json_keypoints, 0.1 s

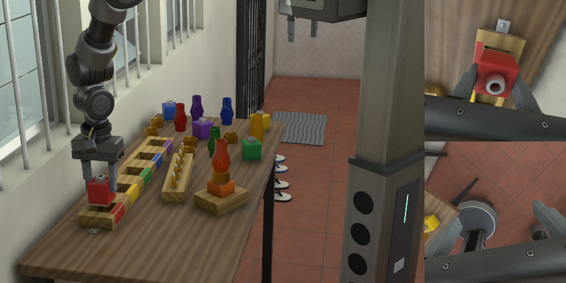R 516 -366 1057, 0 0 -100, 0 -100 0, 110. L 240 645 890, 0 -1 -100, 80 60 -1, 50. Base. Camera -908 1288 1511, 70 -61 -37, -65 -76 -1
{"right": {"points": [515.9, -366.2, 1177.3, 515.8, -301.2, 1057.2, 515.7, -431.2, 1057.3]}, "left": {"points": [240.6, 645.9, 1009.9, 267.9, 665.8, 889.6, 212.1, 624.4, 890.2]}, "base": [0.0, 0.0, 0.000]}

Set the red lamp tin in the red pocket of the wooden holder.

{"right": {"points": [515.3, -366.8, 1177.3, 515.2, -301.8, 1057.3, 515.2, -431.8, 1057.3]}, "left": {"points": [239.6, 645.1, 1007.7, 263.2, 662.4, 887.5, 215.3, 626.8, 887.8]}}
